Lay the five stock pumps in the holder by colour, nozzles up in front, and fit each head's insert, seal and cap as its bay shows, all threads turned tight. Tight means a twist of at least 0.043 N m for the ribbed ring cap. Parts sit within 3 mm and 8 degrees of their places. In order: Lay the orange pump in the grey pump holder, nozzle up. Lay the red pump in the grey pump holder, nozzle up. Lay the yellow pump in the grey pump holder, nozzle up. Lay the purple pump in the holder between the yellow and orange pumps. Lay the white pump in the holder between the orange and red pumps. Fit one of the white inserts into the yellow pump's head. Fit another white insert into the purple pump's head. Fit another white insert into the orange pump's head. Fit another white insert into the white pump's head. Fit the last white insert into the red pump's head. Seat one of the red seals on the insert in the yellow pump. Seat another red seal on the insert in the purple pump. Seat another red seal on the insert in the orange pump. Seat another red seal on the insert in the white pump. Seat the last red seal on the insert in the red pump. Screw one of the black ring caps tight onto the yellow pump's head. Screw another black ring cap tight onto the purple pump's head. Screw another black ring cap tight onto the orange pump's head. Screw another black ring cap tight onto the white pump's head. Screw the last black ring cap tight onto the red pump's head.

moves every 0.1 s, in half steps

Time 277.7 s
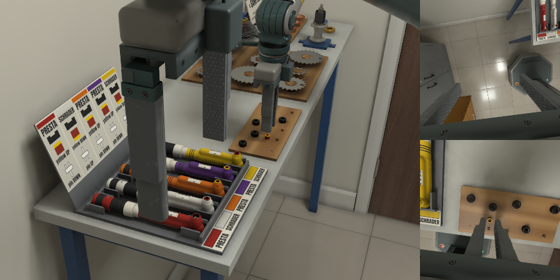C532 R537667525500600500538500593019e581561586 L495578354500600500539500592128e558529300

R502528500
R502522500
R502516500
hold
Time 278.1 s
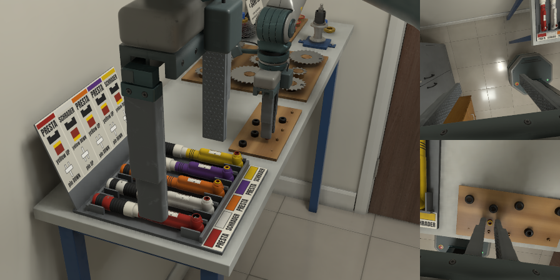C532 R537671525500600500538500593019e580563586 L495578354500600500539500592128e558529300

hold
hold
R502500500500500500481
hold
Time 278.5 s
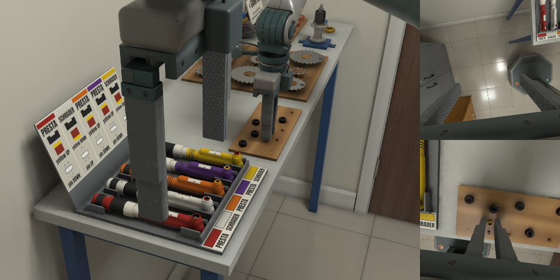C532 R537672524500600500538500593011e579564586 L495578354500600500539500592128e558529300

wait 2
R502496500
R502486500
R502468500
R501440496
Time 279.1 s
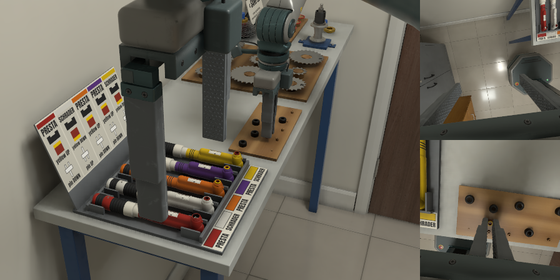C532 R537670524500600500538500593011e580563586 L495578354500600500539500592128e558529300

R496416487e510446490
R483402460e487434471
R468406431e457434449
R454430400500500500500e422448426
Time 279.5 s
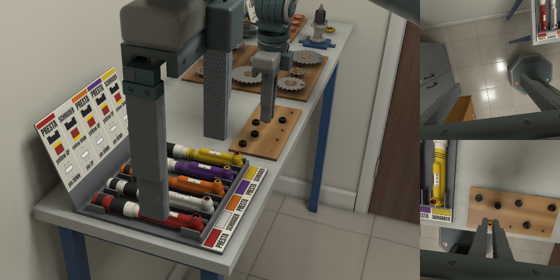C532 R535657520500600500538500593011e579554583 L496578354500600500539500592128e558529300

R443458379e399466410
R437480368e389482398
R436492364e388494391
R436496364e395500387
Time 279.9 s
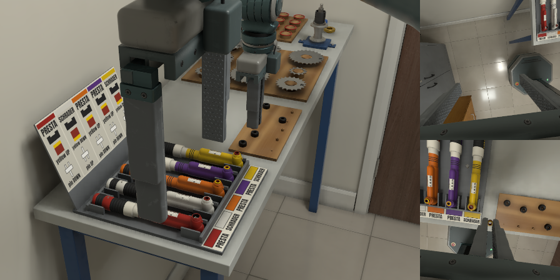C532 R525652500500600500538499592011e563549567 L495578354500600500539500592128e558529300

R436498364e402506384
R436498364e408510381
R436498362e415514378
R434498361e424516376
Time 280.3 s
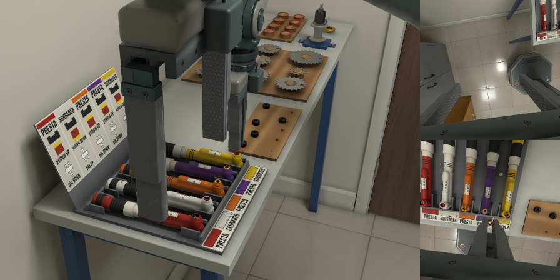C532 R516651481501600500538499592011e547549549 L495578354500600500539500592128e558529300

R436500362e430520373
R436500366e439522372
R439498370
R445502384
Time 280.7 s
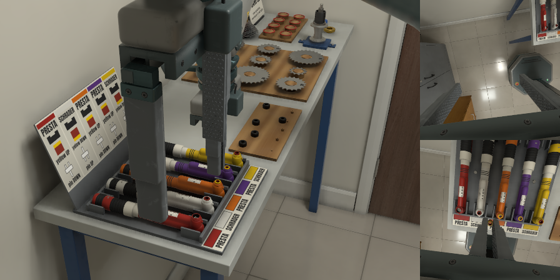C532 R504652457501600500538500592011e537552529 L495578354500600500539500592128e558529300

R454506400
R464516422
R476524445
R486520467
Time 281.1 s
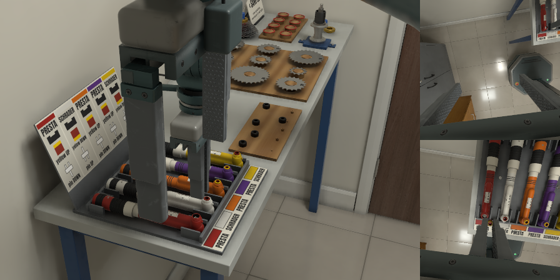C532 R497654443500600500538500592011e532557515 L495578354500600500539500592128e558529300

R495512483
hold
hold
hold
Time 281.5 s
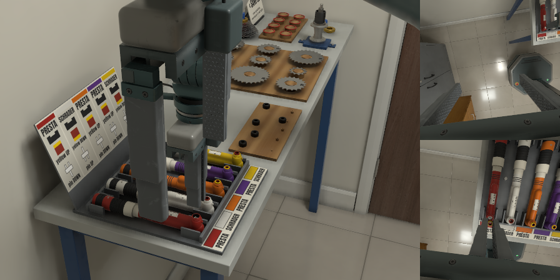C532 R496656441500600500538500592011e531559513 L495578354500600500539500592128e558529300

R502512500
R502524500
R504530501
R504528501500504500500
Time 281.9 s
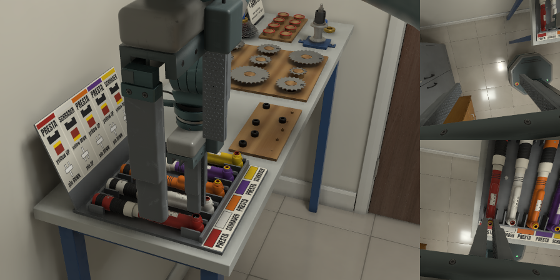C532 R496659441500600500538500592011e531561513 L495578354500600500539500592128e558529300

R502520500500516500500
R502514500500532500500
R502508500500544500500e500492488
R504504501500550500500e500490488
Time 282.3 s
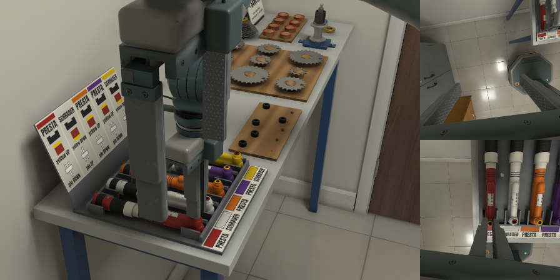C532 R496662441500600500553500585011e530562512 L495578354500600500539500592128e558529300

R502502500500552502500
R502502500500550502500
R502502500500536500500
R504502501500522500500
